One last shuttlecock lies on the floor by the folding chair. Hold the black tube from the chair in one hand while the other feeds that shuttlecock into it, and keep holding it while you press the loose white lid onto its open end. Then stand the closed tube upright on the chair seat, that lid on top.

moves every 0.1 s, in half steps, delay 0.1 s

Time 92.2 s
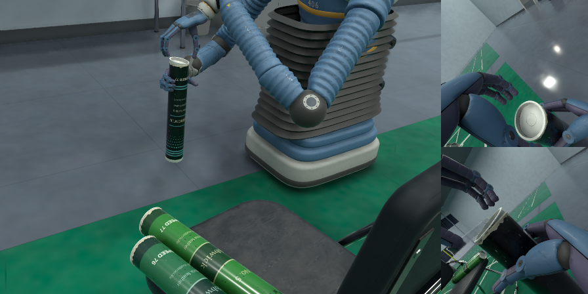C530 R479641615535499406407496465065t510504644i522585642m506583642r490587637e518658788 L476617620485599492591517538093t515511642i523403642m506402642r490404637e576631554

L503498500498500501500t500501500m500502500
Lt500500501i500502500m500502500
Lt500504499m500502500
hold
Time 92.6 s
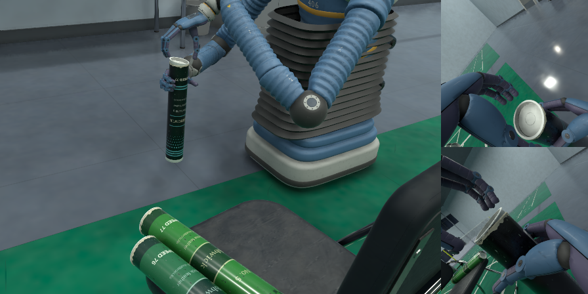C530 R479641615535499407407496465065t510504644i522585642m506583642r490587637e518658788 L476617620484598492591518538091t515511642i523405642m506404642r490404637e577632554

Lt500501499
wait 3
L502496499
hold
hold
L502500499503500500500
L500504497
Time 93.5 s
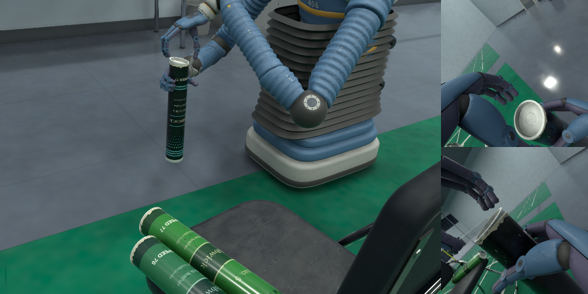C530 R479641615535499406407496465065t510504644i522585642m506583642r490587637e518658788 L476617620484598492591518538092t515512641i523405642m506405642r490404637e577632554

L497510497503500500500
L496514495506502500500
L497512497
L499508496503500500500
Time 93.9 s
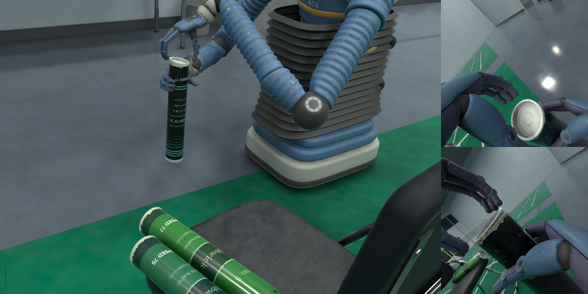C530 R479641615535499407407496465065t510504644i522585642m506583642r490587637e518658788 L475619619484599495591517538092t515512641i523405642m506405642r490404637e579633554

hold
L502498499
hold
hold
Lt500499501i502505500m500505499
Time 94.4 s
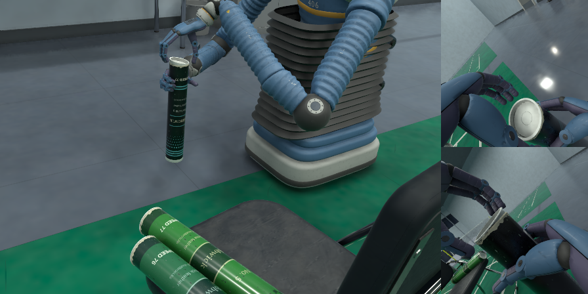C530 R479641615535499407407496465065t510504644i522585642m506583642r490587637e518658788 L475621619484599496591516538092t515512641i523405642m506405642r490404637e580634554

Lm500505500
Lt500499501i502505500m500504500
Lt500499501i501505500m500503501
Lt500499501i500505500m500503500
